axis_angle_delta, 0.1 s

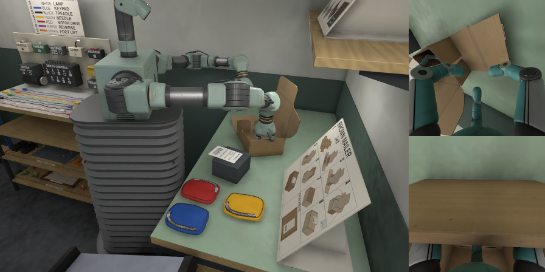R 579 -7 3, 2 8 -100, -93 37 1, 20, tips 0 -18 133, 16 9 132, -15 9 133. L 541 262 97, 13 -51 -85, -20 82 -53, 46, tips 0 31 133, 27 -16 133, -27 -15 133. Base. Camera 304 -1028 645, 1 87 -49, 100 -1 1

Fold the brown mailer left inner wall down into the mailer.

right position: -0.1 -0.1 -0.9; rotation: 0.93 0.34 -0.14 0.2; gripper: 2.9; thumb: 0.0 0.0 0.0; index: 1.1 0.7 0.8; middle: 0.0 0.0 0.0
left position: -0.4 3.6 -5.1; rotation: 0.96 0.28 0.00 4.0; gripper: 4.7; thumb: 0.0 0.0 0.0; index: 0.0 0.0 0.0; middle: 0.0 0.0 0.0
base: 0.0 0.0 0.0
